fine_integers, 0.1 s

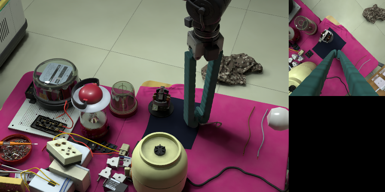R 234 1106 38, 0 0 -100, -59 81 0, 1. Camera 1179 1229 1096, -67 -20 -72, -28 96 0
23382,110627,3812,-9761,29846,-4,132

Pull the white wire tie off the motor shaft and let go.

23383,110628,3813,-9760,29854,13,4154
